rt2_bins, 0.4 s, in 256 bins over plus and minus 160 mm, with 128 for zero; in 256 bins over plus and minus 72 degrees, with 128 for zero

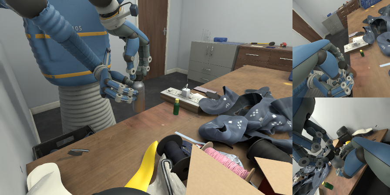R 620 50 142, 77 55 -32, 58 -82 0, 49, tips 25 32 198, 42 107 199, 10 107 199, -19 69 90. L 628 64 234, 0 1 -100, 35 -94 -1, 40, tips 26 -39 198, 42 -105 200, 11 -105 200, -19 -70 90. Camera 1138 -319 429, -68 58 -45, 65 76 -1

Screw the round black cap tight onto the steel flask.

0 128 128 128 128 128 128 198 128 128 128 128 128 128 128 128 128 128 128 128 128 128 125 128 128 128 214 128 128 128 128 128 128 128 128 128 128 128 128
